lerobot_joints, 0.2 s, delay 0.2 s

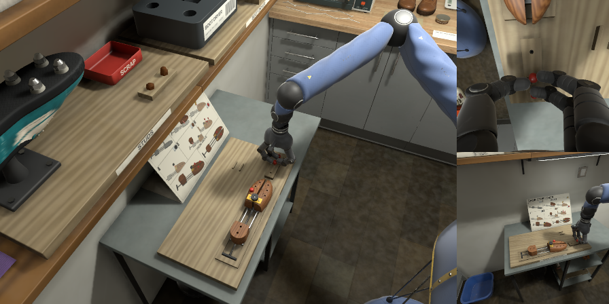R joints 118 38 -123 104 -71 17 161, 773 -251 55, 1 0 -100, 99 -14 1, 4, tips 0 -16 159, 15 15 161, -15 6 158. Torso joints 551. Base. Camera 536 659 1150, 29 -60 -74, -91 -41 -3
{"j1.pos": 118.0, "j2.pos": 38.1, "j3.pos": -122.5, "j4.pos": 104.1, "j5.pos": -70.5, "j6.pos": 16.7, "j7.pos": 160.8, "grip.pos": 3, "thumb_x.pos": 0.0, "thumb_y.pos": -15.8, "thumb_z.pos": 158.6, "index_x.pos": 15.2, "index_y.pos": 15.3, "index_z.pos": 161.0, "middle_x.pos": -15.2, "middle_y.pos": 5.7, "middle_z.pos": 158.1, "t1.pos": 551.4, "forward.pos": 0.0, "left.pos": 0.0, "turn_left.pos": 0.0}

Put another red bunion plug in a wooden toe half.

{"j1.pos": 119.0, "j2.pos": 34.2, "j3.pos": -119.8, "j4.pos": 104.7, "j5.pos": -71.9, "j6.pos": 19.1, "j7.pos": 164.5, "grip.pos": 0, "thumb_x.pos": 0.0, "thumb_y.pos": -11.2, "thumb_z.pos": 156.5, "index_x.pos": 15.2, "index_y.pos": 9.9, "index_z.pos": 158.1, "middle_x.pos": -15.2, "middle_y.pos": 4.8, "middle_z.pos": 157.9, "t1.pos": 553.0, "forward.pos": 0.0, "left.pos": 0.0, "turn_left.pos": 0.0}
